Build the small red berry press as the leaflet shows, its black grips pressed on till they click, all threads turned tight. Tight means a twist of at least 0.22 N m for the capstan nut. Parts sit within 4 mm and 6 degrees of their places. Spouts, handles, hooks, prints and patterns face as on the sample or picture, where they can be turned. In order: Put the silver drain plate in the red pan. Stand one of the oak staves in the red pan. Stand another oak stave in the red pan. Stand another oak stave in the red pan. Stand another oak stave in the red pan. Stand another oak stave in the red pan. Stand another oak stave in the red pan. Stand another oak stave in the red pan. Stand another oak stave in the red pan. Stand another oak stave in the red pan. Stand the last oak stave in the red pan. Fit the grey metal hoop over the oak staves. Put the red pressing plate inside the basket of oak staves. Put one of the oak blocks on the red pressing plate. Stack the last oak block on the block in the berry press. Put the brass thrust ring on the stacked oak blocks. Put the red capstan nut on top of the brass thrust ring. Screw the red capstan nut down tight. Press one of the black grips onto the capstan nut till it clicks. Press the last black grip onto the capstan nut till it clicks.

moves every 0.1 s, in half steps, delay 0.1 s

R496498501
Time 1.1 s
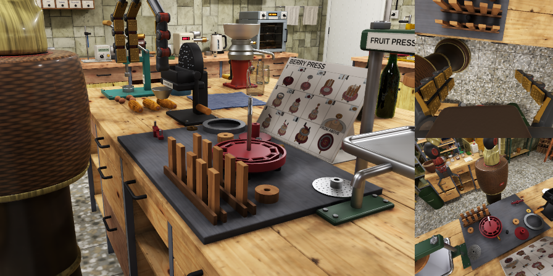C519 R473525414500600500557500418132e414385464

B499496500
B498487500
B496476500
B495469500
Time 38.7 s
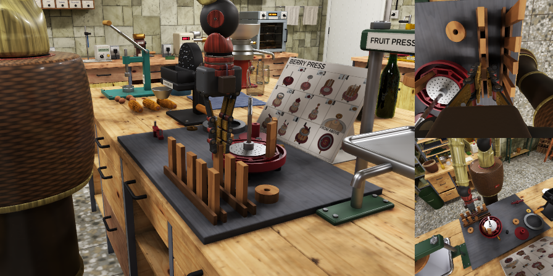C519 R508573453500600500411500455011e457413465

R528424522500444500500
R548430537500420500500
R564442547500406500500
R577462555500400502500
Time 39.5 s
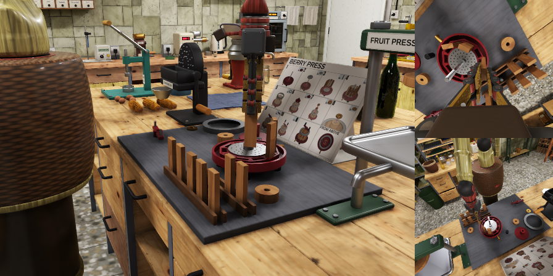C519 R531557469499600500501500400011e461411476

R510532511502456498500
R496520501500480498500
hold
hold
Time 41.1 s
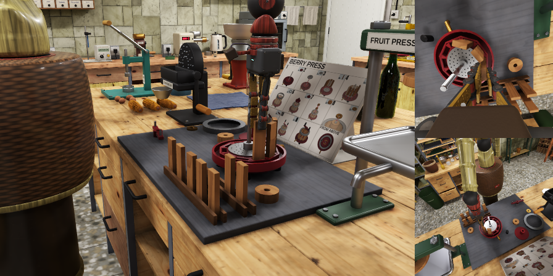C519 R534566471500600500528500404011e466417476

R496506501
R498506500
R498504500
R496502501500500500514
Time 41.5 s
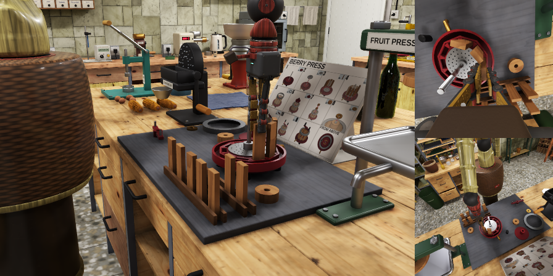C519 R534568471500600500528500404011e466418476

R496500501
hold
hold
hold
hold
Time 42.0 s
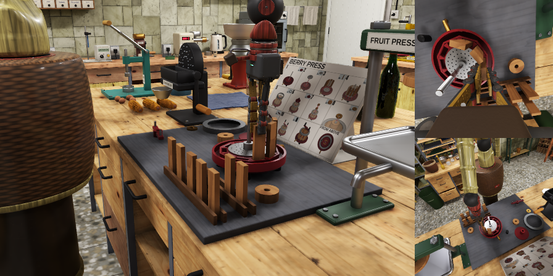C519 R534569471500600500528500404011e467418476

hold
hold
hold
hold
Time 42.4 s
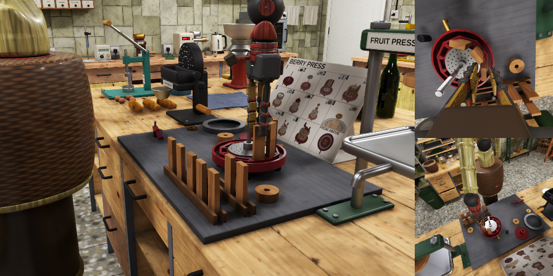C519 R534569471500600500528500404025e467419476

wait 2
R498490500
R498482500
R498466500
R494454499500504500503
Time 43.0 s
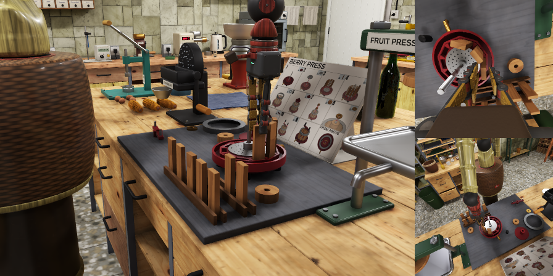C519 R534567471500600500528500404025e466418476

R485438484500524500500
R474434465500548500500
R460448437500572500500
R445474417500590500503
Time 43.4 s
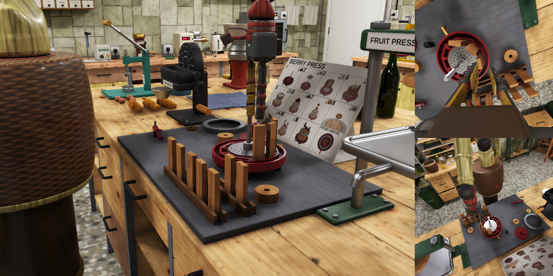C519 R531556466500600500507500400026e460410475

R439504406500602500500
R439524406500606500500
R445544415500604500500
R453554430500598500500
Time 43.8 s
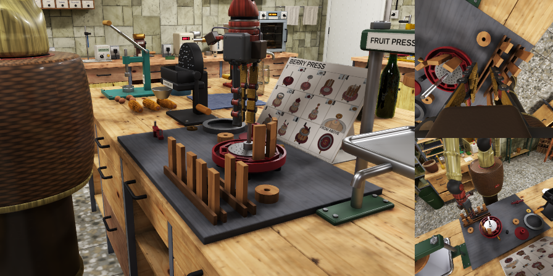C519 R519558448500600501440501420028e455407465

R467554458498576502500
R483542482498552500500
R495522497498526500500
hold
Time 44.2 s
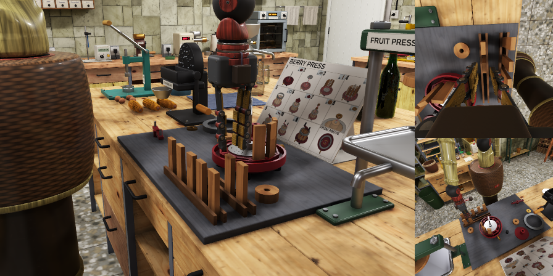C519 R514568440500600500409500457028e456412458

hold
hold
hold
R496508501
